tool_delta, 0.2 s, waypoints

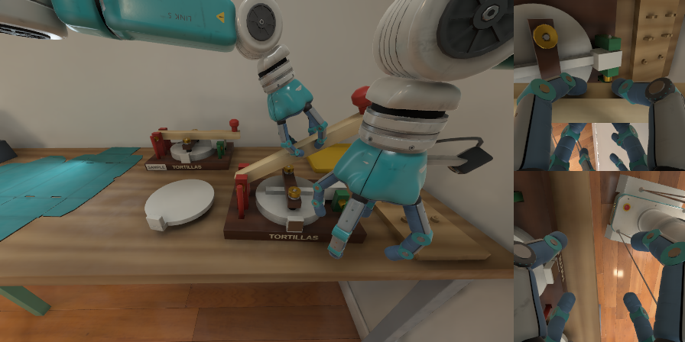R 132 189 160, 0 100 0, -73 0 -68, 80, tips 0 -47 123, 46 0 123, 0 46 123, -46 0 123. L 104 139 337, 49 87 -2, 64 -35 69, 37, tips 0 25 122, 25 0 122, 0 -25 122, -25 0 122. Base. Head 14 31. Camera 327, 0 52 85, 100 0 0

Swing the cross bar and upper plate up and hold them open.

R500500500t500500500i500500500m500500500r500500500 L502497475488488500485t500484494i478500490m500523490r523500490 B500500500
